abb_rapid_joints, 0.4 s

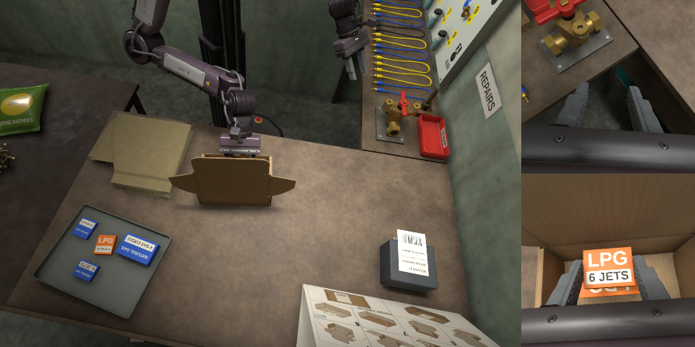R joints -13 28 -18 109 42 -65 29, 467 -364 110, 49 -44 -75, -66 -75 0, 55. L joints -6 40 -31 129 -9 -73 57, 443 152 185, 62 0 -79, 0 -100 0, 44. Torso joints 890. Base. Camera 798 -597 857, -35 33 -87, 65 76 3
T_ROB_R: MoveAbsJ [-12.9,28.3,-17.6,108.9,41.7,-65.0,28.7], vmax, fine, tool0;
T_ROB_R: g_MoveTo 55.0;
T_ROB_L: MoveAbsJ [-5.5,39.9,-30.8,129.2,-8.8,-72.7,57.4], vmax, fine, tool0;
T_ROB_L: g_MoveTo 44.1;
Set_torso [890.5];
Set_base [0.0,0.0,0.0];

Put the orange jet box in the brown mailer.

T_ROB_R: MoveAbsJ [-12.9,23.7,-16.7,100.2,36.9,-56.6,31.9], vmax, fine, tool0;
T_ROB_R: g_MoveTo 53.0;
Set_base [0.0,-0.1,0.0];
